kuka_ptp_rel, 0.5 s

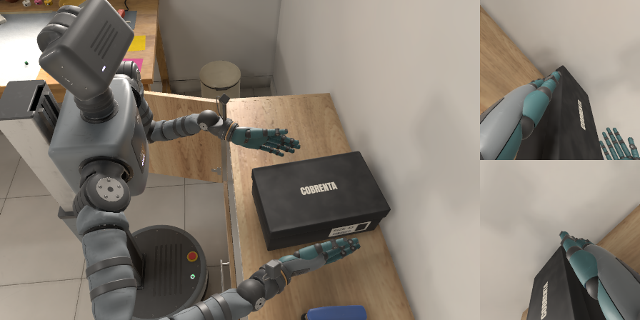R joints 54 79 -76 104 -129 -16 -59, 513 -216 983, 35 94 -1, 93 -35 -13, 28, tips 55 104 74, 26 141 101, 5 153 102, -18 145 97, -40 122 87. L joints -1 13 -16 129 23 -44 91, 453 9 954, 38 -92 -5, -90 -38 21, 28, tips 56 -104 75, 26 -140 101, 5 -154 102, -17 -145 97, -40 -123 85. Torso joints 669. Camera 293 -569 1714, 7 60 -79, 99 -10 1

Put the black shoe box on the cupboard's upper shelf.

R: PTP_REL {A1 -4.09, A2 -5.79, A3 -5.66, A4 -3.78, A5 -5.67, A6 -6.37, A7 -0.04}
R: GRIP(28.7)
L: PTP_REL {A1 -0.18, A2 -4.02, A3 -7.39, A4 -11.20, A5 -11.61, A6 12.73, A7 3.26}
L: GRIP(28.5)
